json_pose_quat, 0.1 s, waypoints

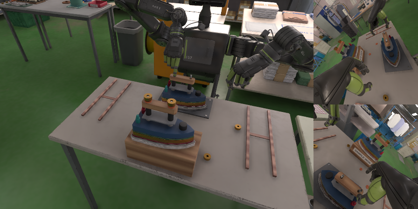R 375 -49 204, 0 1 -100, 99 11 0, 47, tips 15 5 123, 15 90 125, 6 44 74, -10 40 66, -22 39 60. L 446 218 223, -4 -2 -100, -40 92 0, 29, tips 15 -25 124, 23 -68 125, 6 -69 126, -10 -40 66, -21 -39 59. Base. Camera 1165 142 667, -72 -26 -64, -34 94 0
{"right": {"position": [0.375, -0.049, 0.204], "rotation": [0.002, -0.666, -0.746, -0.005], "gripper": 0.047, "thumb": [0.015, 0.005, 0.123], "index": [0.015, 0.090, 0.125], "middle": [0.006, 0.044, 0.074], "ring": [-0.010, 0.040, 0.066], "little": [-0.022, 0.039, 0.060]}, "left": {"position": [0.446, 0.218, 0.223], "rotation": [0.023, 0.205, -0.978, 0.007], "gripper": 0.029, "thumb": [0.015, -0.025, 0.124], "index": [0.023, -0.068, 0.125], "middle": [0.006, -0.069, 0.126], "ring": [-0.010, -0.040, 0.066], "little": [-0.021, -0.039, 0.059]}, "base": [0.000, 0.000, 0.000]}

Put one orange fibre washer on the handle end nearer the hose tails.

{"right": {"position": [0.401, -0.084, 0.184], "rotation": [0.000, -0.608, -0.794, -0.004], "gripper": 0.031, "thumb": [0.016, 0.016, 0.107], "index": [0.016, 0.078, 0.108], "ring": [-0.010, 0.040, 0.065]}, "left": {"position": [0.446, 0.217, 0.223], "index": [0.024, -0.069, 0.125], "little": [-0.021, -0.040, 0.059]}, "base": [-0.001, -0.001, 0.000]}
